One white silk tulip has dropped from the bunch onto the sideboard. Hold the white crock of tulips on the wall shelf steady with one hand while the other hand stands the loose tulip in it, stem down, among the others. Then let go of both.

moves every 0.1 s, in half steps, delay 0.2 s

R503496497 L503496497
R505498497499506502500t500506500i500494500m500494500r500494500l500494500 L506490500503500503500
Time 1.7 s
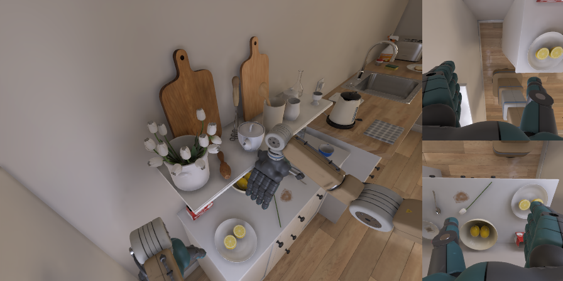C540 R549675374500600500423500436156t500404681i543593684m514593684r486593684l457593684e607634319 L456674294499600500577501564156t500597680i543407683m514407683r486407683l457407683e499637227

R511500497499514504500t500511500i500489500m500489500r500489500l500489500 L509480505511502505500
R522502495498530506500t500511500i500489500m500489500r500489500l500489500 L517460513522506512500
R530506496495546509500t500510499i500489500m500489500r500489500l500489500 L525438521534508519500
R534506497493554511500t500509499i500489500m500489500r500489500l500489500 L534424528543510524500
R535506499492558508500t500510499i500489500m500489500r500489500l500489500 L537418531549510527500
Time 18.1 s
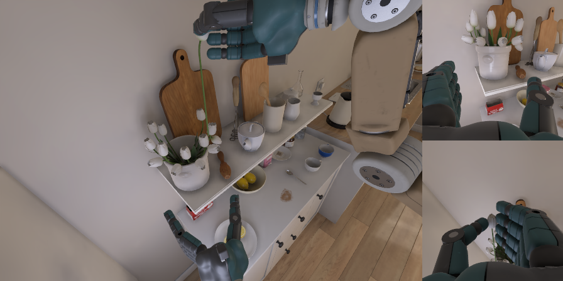C540 R497519359416513553554533577015t500477679i543518683m514518683r486518683l457518683e589584317 L484627319466500594594500534156t500597680i543407683m514407683r486407683l457407683e535691211

R447534529528494512500 L475496586
R472550542508490510500 L478494583
R492558547494486507500 L480494575
R501558550487484503500 L482494568
R502558548483484502500t500505499m500496499r500496499 L485496556
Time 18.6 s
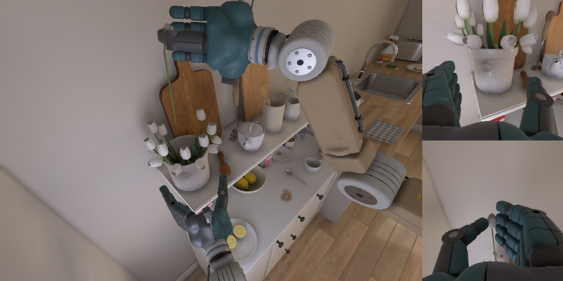C540 R479524366413493548547517587015t500477679i543518683m514518683r486518683l457518683e583594314 L476627341467500594594500533156t500597680i543407683m514407683r486407683l457407683e529683222

R500558548481486501500 L486494546
R497556543482486499500 L487496540
R498550539484486500500 L486496536
R499534527489490501500 L490498528
R502520515494494500500 L495496519
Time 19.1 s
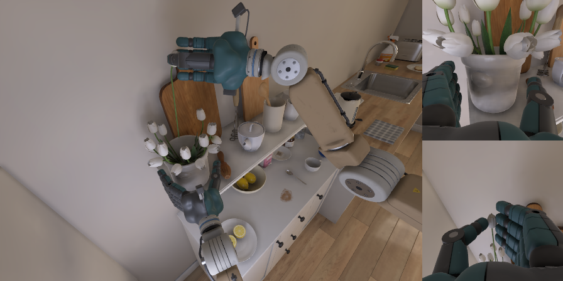C540 R478541380407499536534532588015t500477680i543518683m514518683r486518683l457518683e589598320 L471627356467500594594500533156t500597680i543407683m514407683r486407683l457407683e523674230

L498494506
hold
R503496490
L501498496
hold
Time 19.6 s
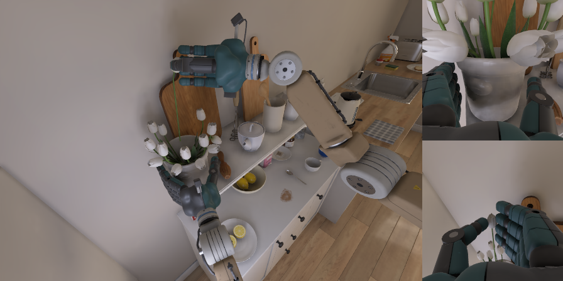C540 R478545383405500533530536588015t500477680i543518683m514518683r486518683l457518683e591598322 L470626360467500594594500533156t500597680i543407683m514407683r486407683l457407683e522671233

hold
L504496499
L504496499
hold
hold
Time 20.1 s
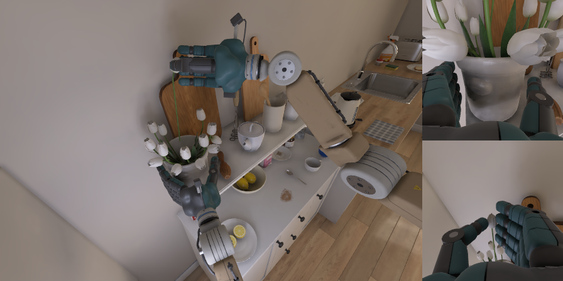C540 R478545383406500533531536588015t500477680i543518683m514518683r486518683l457518683e591598322 L470627360466500594594500534156t500597680i543407683m514407683r486407683l457407683e522671233

Lt500499500i500501500m500501500r500501500l500501500
Lt500494500i500506500m500506500r500506500l500506500
Lt500488500i500512500m500512500r500512500l500512500
Lt500488500i500512500m500512500r500512500l500512500
Lt500489500i500511500m500511500r500511500l500511500
Lt500490499i500511500m500511500r500511500l500511500
Lt500495500i500498500m500511500r500511500l500511500
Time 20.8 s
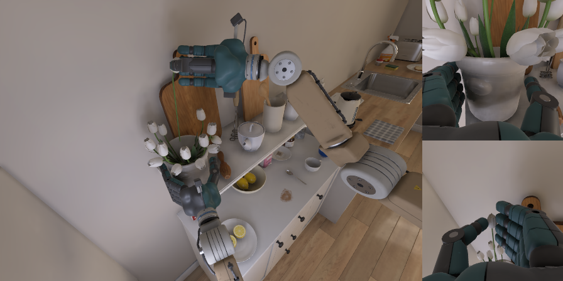C540 R478545383406500533531536588015t500477680i543518683m514518683r486518683l457518683e591598322 L470627360466500594594500534145t500587681i543417684m514417684r486417684l457417684e522671233

Lt500503500m500506500r500512500l500512500
Lt500497501i500500501m500500501r500500501l500501500
Lt500495501
Lt500493501i500499500r500500501
R507502498 Li500501500m500501500r500501500
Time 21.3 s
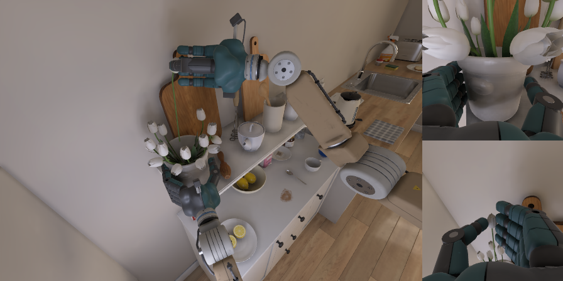C540 R477545383406500533531536588015t500477680i543518683m514518683r486518683l457518683e591598322 L469627360466500594594499534137t500586680i543424683m514424683r486424683l457424683e522671233

R506510500498498501500 Lt500496501m500502500l500502500
R505526505495494503500
R507540512495490503500
R510554517493488504500
R514558518492486506500
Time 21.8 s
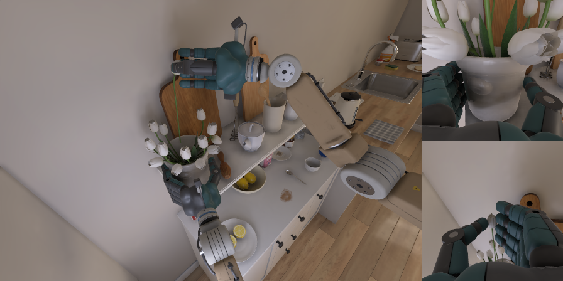C540 R478548384405500531529538588015t500477680i543518683m514518683r486518683l457518683e592600323 L470627360466500594594499534136t500584680i543422683m514422683r486422683l457422683e522671233

R512558516492486506500
R509552513492488506500
R506546508492488506500
R507546506493488504500
R507542504495490505500
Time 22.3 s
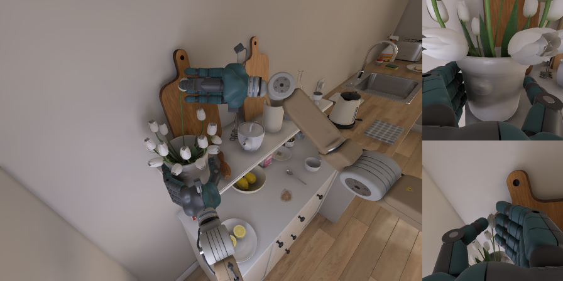C540 R479564390402497520516545588015t500477680i543518683m514518683r486518683l457518683e596608326 L470627360466500594594499534136t500584680i543422683m514422683r486422683l457422683e522671233

R506538500495490505500
R505534491498492501500
R501526482501494498500
R498522477503496497500
R497520474503496497500
